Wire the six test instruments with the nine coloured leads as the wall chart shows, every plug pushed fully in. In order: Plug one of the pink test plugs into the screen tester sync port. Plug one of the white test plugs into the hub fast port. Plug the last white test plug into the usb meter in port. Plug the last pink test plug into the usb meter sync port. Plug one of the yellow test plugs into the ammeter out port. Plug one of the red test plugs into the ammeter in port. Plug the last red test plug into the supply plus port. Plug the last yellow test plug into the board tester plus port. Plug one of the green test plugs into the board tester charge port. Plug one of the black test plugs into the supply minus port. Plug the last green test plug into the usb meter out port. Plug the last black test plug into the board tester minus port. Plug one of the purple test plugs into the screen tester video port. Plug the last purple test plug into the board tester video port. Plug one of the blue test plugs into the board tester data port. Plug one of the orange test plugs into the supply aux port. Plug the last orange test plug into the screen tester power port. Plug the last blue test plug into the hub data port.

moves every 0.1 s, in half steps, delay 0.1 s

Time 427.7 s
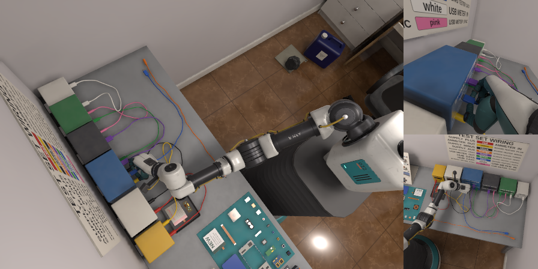C569 R485764288464591478440496580002t518533605i518558607m507543571r490540563l479539557e595724304

Rm500500497r500500497l500500498
Ri503483490m500500497r500500497l500500498
hold
Rm500500497r500501498l500501498
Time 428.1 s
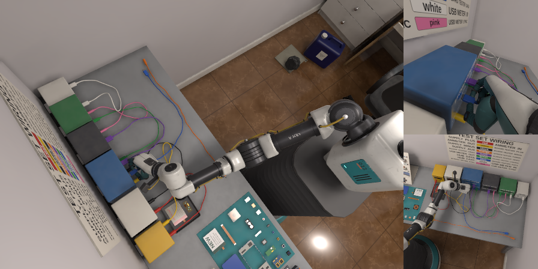C569 R485764289464591478441496580002t517534606i519559607m507543567r491540560l479539554e595724304

hold
R502492498
Rm500501498r499501499l500501499
R502492496
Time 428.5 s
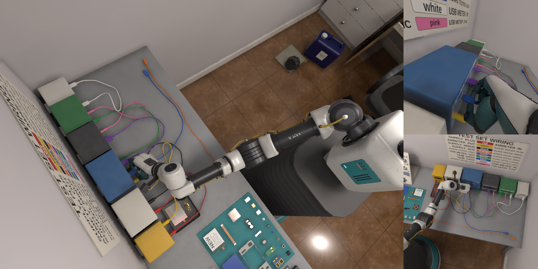C569 R485764288464591478441496580002t517534606i518559607m507543564r491541558l479540552e595724304

R500492496
R498492496m500501499r500501499l500501499
R499492492
R499492490
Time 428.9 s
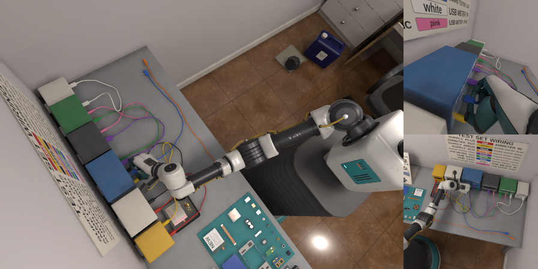C569 R485763288464591478441496580002t517534606i518559607m507545563r490542557l478542551e595724303

hold
R497492492
R497492490
R497492486
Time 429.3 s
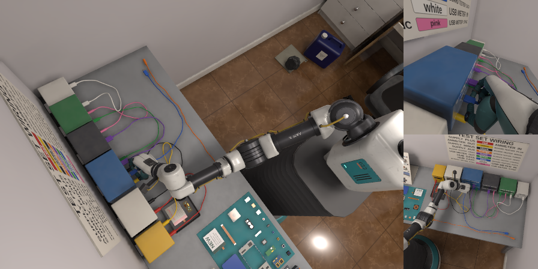C569 R485763288464591478441496581002t516534606i518559607m507545562r490542556l478542551e594723303

R495492488
R493492491
R493492487
R495492484
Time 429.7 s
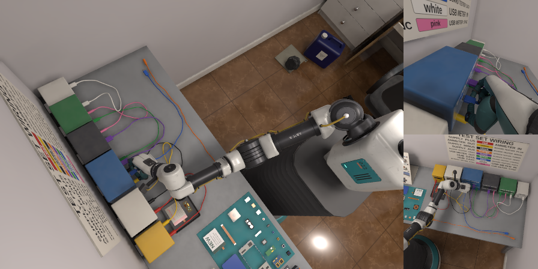C569 R485763288464591478441496581002t515534605i518559607m507545562r490542556l478542551e594722302

R493492485
R491492489
R493492487
R497492486
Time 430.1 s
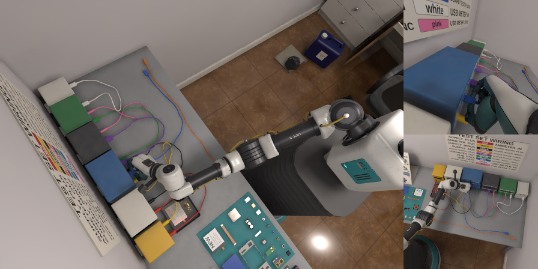C569 R484763287464591478441496581002t515534605i518559607m507545562r490542556l478542551e593721302

hold
R497492488
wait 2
R499494492t503509496i502491496
R502496496t500499500i500499500
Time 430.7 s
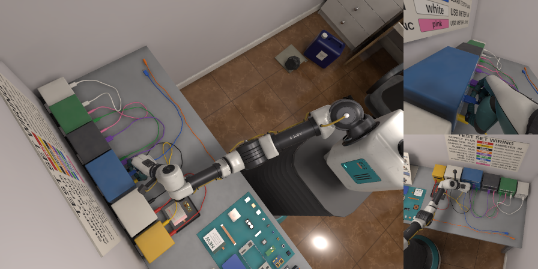C569 R484763287464591478441496581002t515535605i518559607m507545562r490542556l478542551e593721301

R504496496t500498501i500502500
Rt500496501i500503500
Rt500496501i500502499
Rt500498499
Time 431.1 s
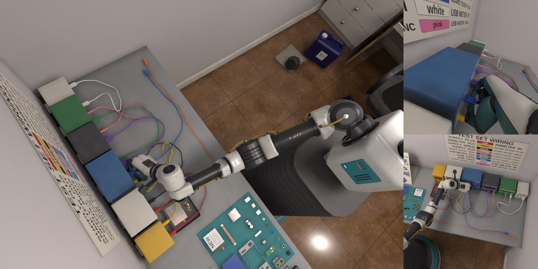C569 R484763287464590478441496580006t515532606i518562608m507545562r490542556l478542551e594722302

hold
hold
hold
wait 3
R506494500
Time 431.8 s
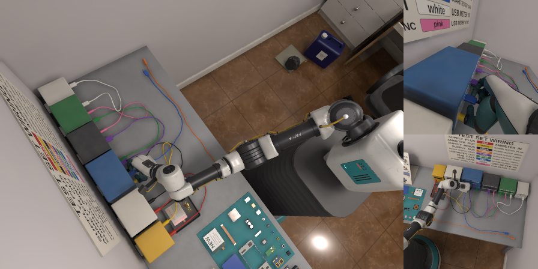C569 R484763287464591478440496580009t515530605i518564608m507545562r490542556l478542551e594722302

hold
hold
Ri500499500
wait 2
R521474510498498498500
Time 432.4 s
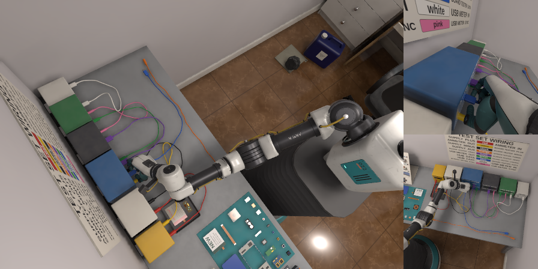C569 R484763287464591478440496580009t515530605i518564608m507545562r490542556l478542551e594722302

R543454519496494498500
R563452522496484498500i500498499
R575466519496476498500i499500499m500499502r500499501l500499501
R579482516498468496500t502500501i500501500m500499506r500499502l500500503
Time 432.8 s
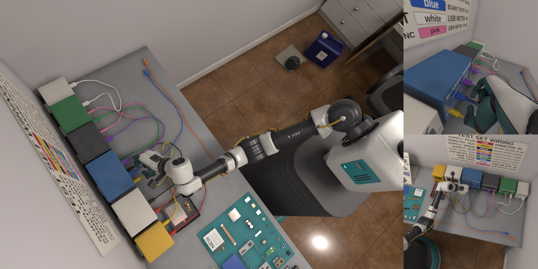C569 R493757290467590473435498576008t515530605i518563607m507545562r490542556l478542551e599730309

R580494510498464498500t502499501r500499506l500499504
R580502506500460498500i500501501m500500506r500499505l501498506
R580508504500460500500m500500506
R578508506500460500500r500500502l500500502
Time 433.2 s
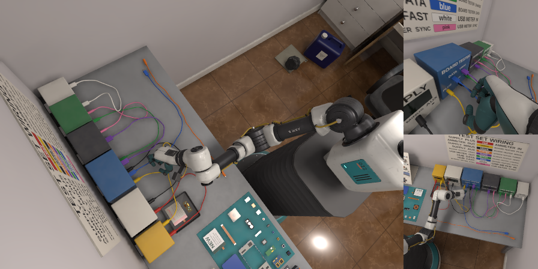C569 R509756291475591466418500558009t517529606i518564608m507544570r490540562l478540557e609741322

R576510505500460500500m500500503r500500502l500500502
R576510505500458498500r500500502
R574512505498460498500r500500502
R574512505498460500500r500500502l501499501
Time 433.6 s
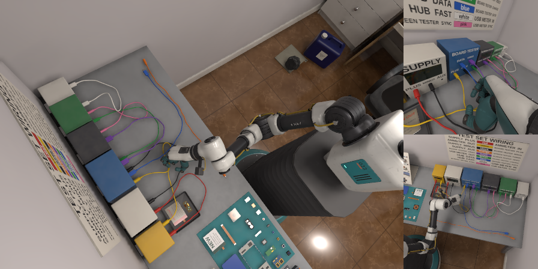C569 R524759292486591461406500534010t517529606i518564608m507544574r490540564l478540559e619745339

R574514505500460500500
R572516505500460500500
R572518505500460498500
R570518505498460498500
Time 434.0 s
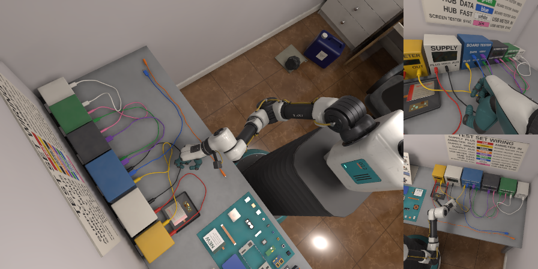C569 R539762293497591458400500507010t517529606i518564608m507544574r490540566l479539560e626743357

R570518505498460500500
R570520505500460500500
R570520505500460500500
R568520505500460500500
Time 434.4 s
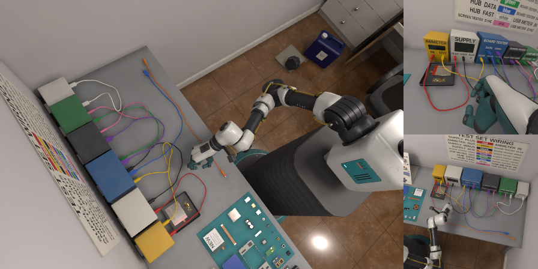C569 R553767295508591459402500480010t517529606i518564608m507544574r490540566l479539560e630735374

R568522505498460498500
R566524505498462498500
R564524505500462500500
R560526504500462500500
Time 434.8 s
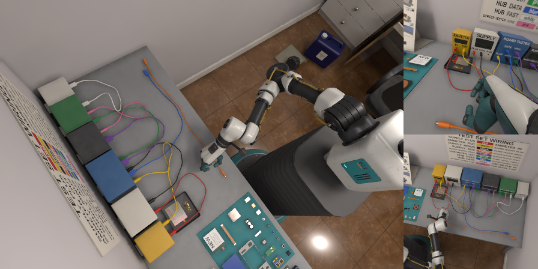C569 R567772296519591462411500454010t517529606i518564608m507544574r490540566l479539560e631723387

R554526504500464500500
R538518503500474500500
R518508501
hold
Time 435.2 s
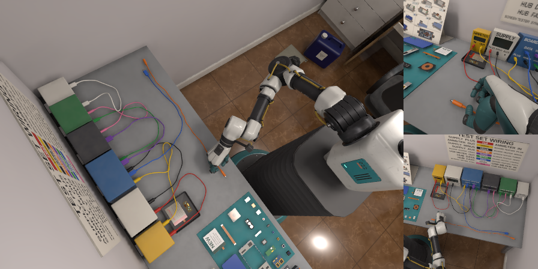C569 R576776297526591467423500437010t517529606i518564608m507544574r490540566l479539560e631718391

R500498498
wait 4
R500498496
R498500494
hold
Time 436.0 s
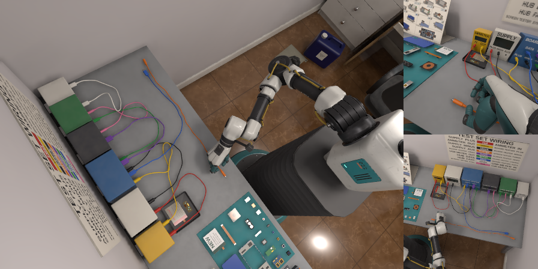C569 R577776297527591467423500436010t517529606i518564608m507544574r490540566l479539560e631717391

hold
hold
R511506491
R519512481
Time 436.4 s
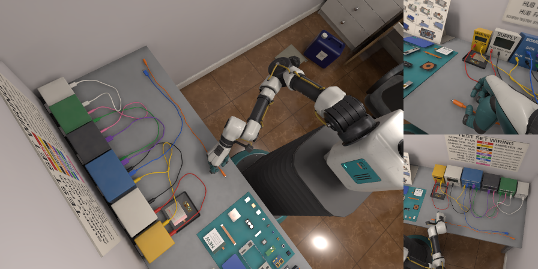C569 R576777297527591467423500436010t517529606i518564608m507544574r490540566l479539560e632719390

R524516474
R522516475
R515520485
R507522492
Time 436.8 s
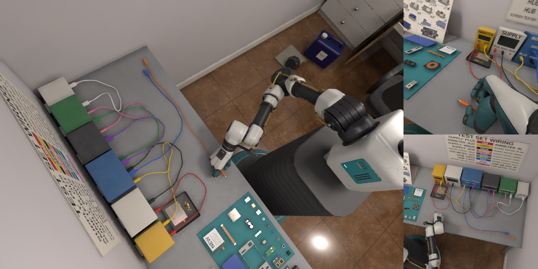C569 R580780293527591467423500436010t517529606i518564608m507544574r490540566l479539560e640730384

R502524498
R500522498
R500512498
Rt500505500i500495500
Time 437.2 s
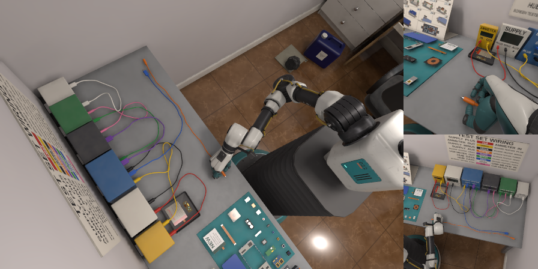C569 R581784292527591467423500436009t517529606i518564608m507544574r490540566l479539560e644734380

Rt500504501
R500506498500500498500t500504501
Ri501496501
Rt499502501i500496501
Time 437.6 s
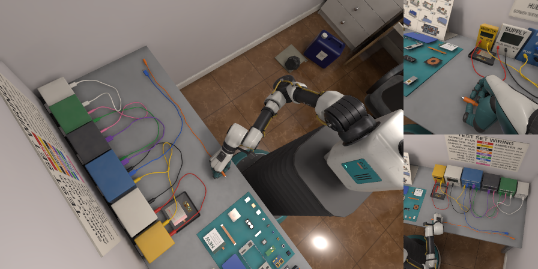C569 R581784292527591467423499436004t518533606i518560607m507544574r490540566l479539560e644734380

Rt499502500i500495500
Rt499499500i500499500
R502506500t500503498i501497498r500500499l500500499
Rt500507496i501494496m500500497r500500497l500500497
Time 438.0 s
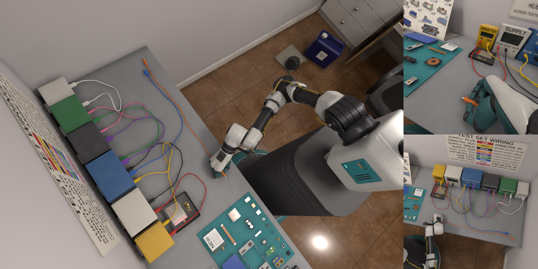C569 R581784292527590467423499436001t518533606i519556608m507544574r490540566l479539560e644734380

Rt500510495i501491495l501500497
Rt500509496m500500497r500500497
Ri502491496m500500497r500500497l501501497
Rt501509496m500500497
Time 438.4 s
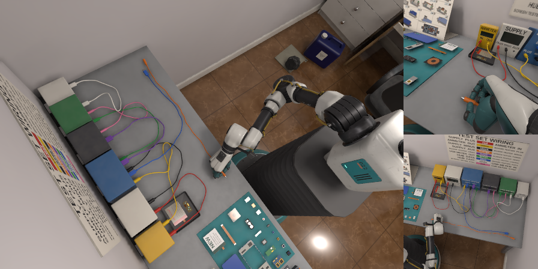C569 R581785292527590467423499436000t518535605i519556606m507544571r490540563l479539557e644734380

Rm500500497r500500497l500500498
Rt500509496m500500497r500500497l500500498
hold
R496484500502502500500m500500497r500501498l500501498
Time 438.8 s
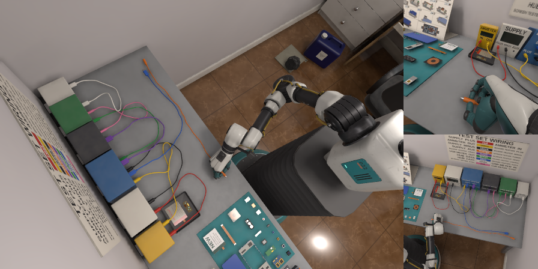C569 R581785292527590467423500436000t519535605i520556607m507544567r491540559l479539554e644734380

R490450499502508500500
R476424498500516500500t501508497i500492496m500501497r499501499l500501498
R460420497500526500500t501504498i499495497r499501499
R446436498500534500500i500496498l500501499
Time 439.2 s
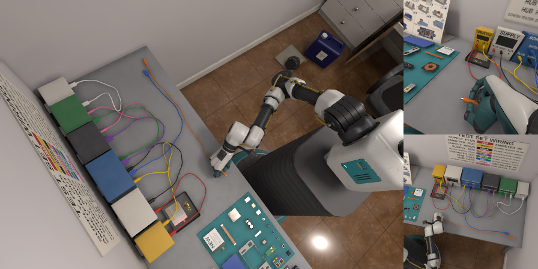C569 R578777293525591466420500441000t518535605i520555607m507544564r490541557l479540552e639729384

R438458498500540500500t501503498r500501499
R438478496500540500500t501504498i501496498r500502499
R438486496500540500500t500505498i500495497
R438486496500540500500t501506497i501494496
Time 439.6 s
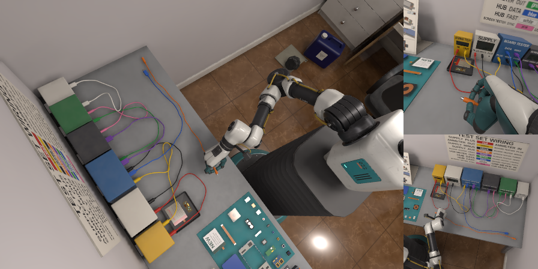C569 R566768293516591461407500463000t518535606i519555607m507545562r490542556l478541551e634730382

R438486498500542500500t501507497i501493496
R438488496502542500500t501509496i501492496
R440490496502542500500t501510495i501491495
R442492492502540502500i502491495
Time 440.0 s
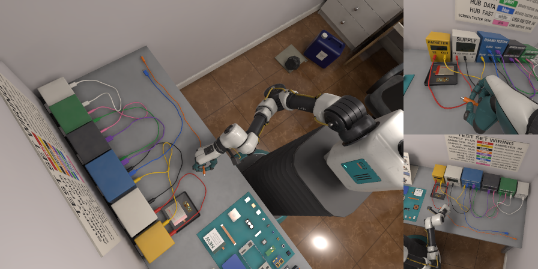C569 R553765292505590457401501490000t518535606i519555607m507545562r490543556l478541551e634740369

R442494492502540502500t501511495i502490494
R443496490502542500500
R445498490500542500500
R447502486500540502500
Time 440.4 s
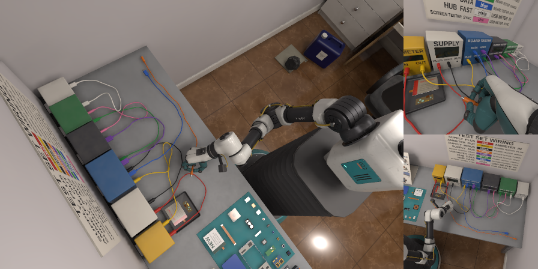C569 R541765291493591458402501518000t518536606i519556608m507545562r490543556l478541551e632748350

R449504486502540502500
R451506482502542500500
R451506482502542500500
R449508480502542500500
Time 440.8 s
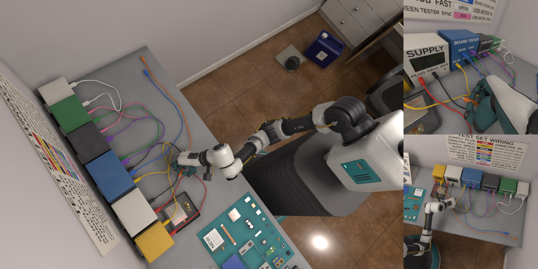C569 R530766289482591462411501545000t518536606i519556608m507545562r490543556l478541551e628750332

R447512478502540502500
R448516474500538502500
R452518471500532502500
R464514475500524500500
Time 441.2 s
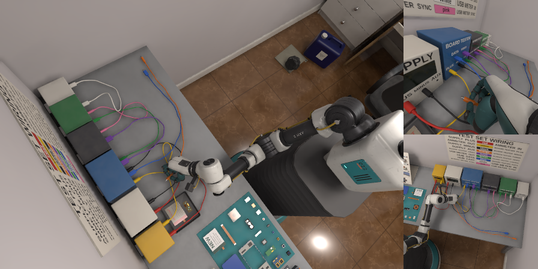C569 R519769285472591469426501567000t518536606i519556608m507545562r490543556l478541551e621747316

hold
R498498498t501508496i502491495
Rt500505498i501494497
Rt501504498
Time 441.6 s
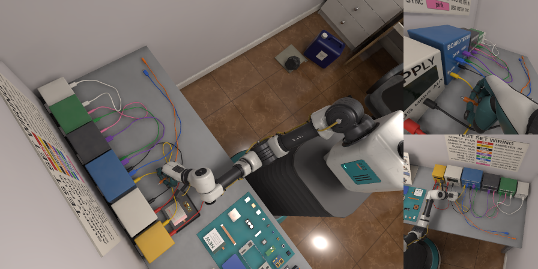C569 R514771282469591472434501575000t518536606i519556608m507545562r490543556l478541551e617744310

hold
Ri501495497
hold
hold
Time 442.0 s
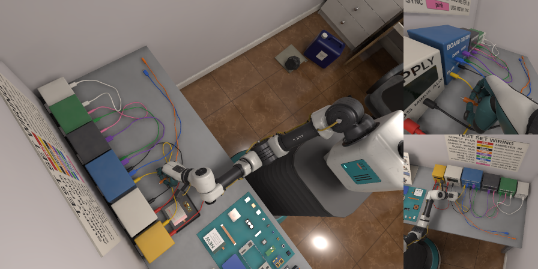C569 R514771282469591472434501575000t519535606i519555608m507545562r490543556l478541551e617744310

hold
hold
R504494502
hold
hold
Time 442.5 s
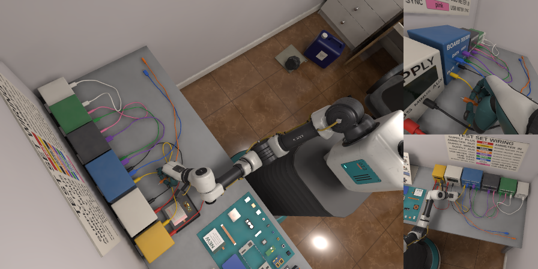C569 R514771282469591472434501575000t519535606i519555608m507545562r490543556l478541551e617744310

hold
R485502487492506493500
R468508478483512487500
R456510471479516484500t500505498i501494497
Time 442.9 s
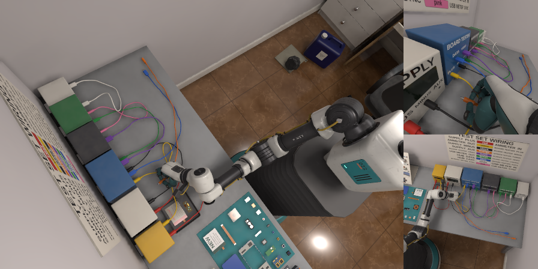C569 R512772281471591469436505576000t519535606i519555608m507545562r490543556l478541551e616743309

R456510471479514484500t500506497
R460508471485510491500t501508497i502492496
R468506476492504495500t501509496i502491495
R477502480t501510495i502490494
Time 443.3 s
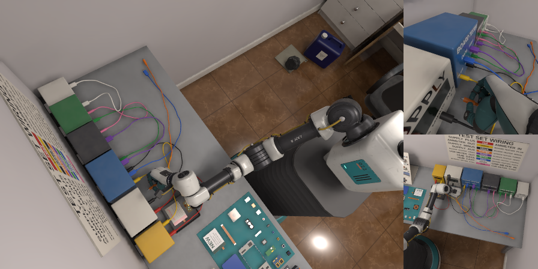C569 R503775275476589461443520580000t518535606i519555608m507545562r490543556l478541551e606734303

R483496485t501511494i501489493
R489496489t501507496i500492495
R493496491t501505498i498494497
R492494493
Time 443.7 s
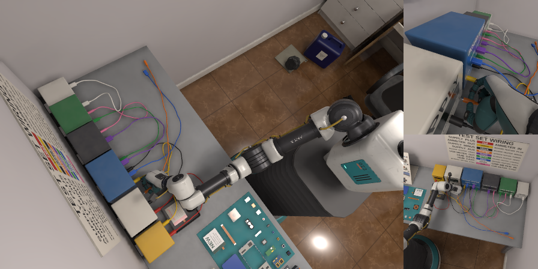C569 R499775272476589460443521580000t518535606i520555608m507545562r490543556l478541551e602729300

R494492494500498500500i500495497
hold
Rt501506497i501494496
Rt502507497i502493496
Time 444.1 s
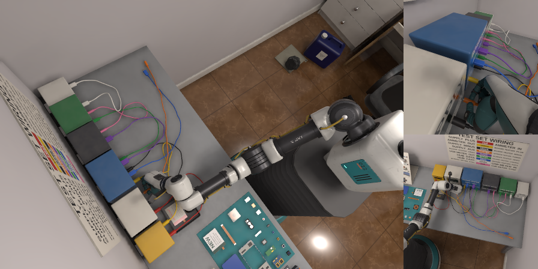C569 R498775271477589460443521579000t518535606i519555608m507545562r490543556l478541551e600728299

Rt502508496i502492495
Rt502509496i502491495
R500494496t502514492i502486491m500500501
R498492494500498502500t503518490i503483488
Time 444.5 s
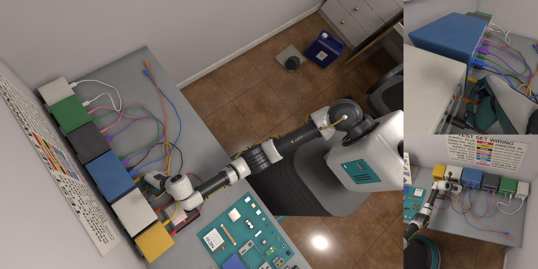C569 R498775271477589460443521579000t518535606i520556608m507545562r490543556l478541551e600728299

R499492490t503518489
R499492488i504482488
R497490488m500500499
R493488491
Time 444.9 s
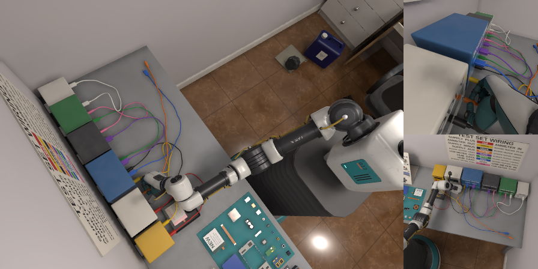C569 R498775271477589460442520579000t518536606i519556608m507545563r490543556l478541551e600727298

R493486491
R497486486
R497490486
R493492487
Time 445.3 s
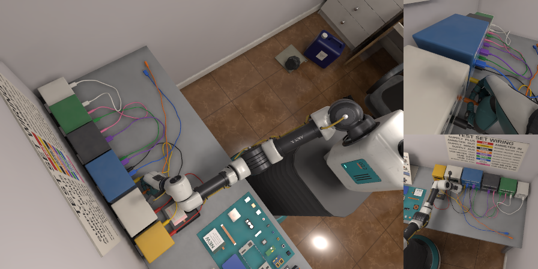C569 R498774270477589461442520579000t517536606i518556609m507545562r490543556l478541551e599726297

R491492489
R491492487
R493490485
hold
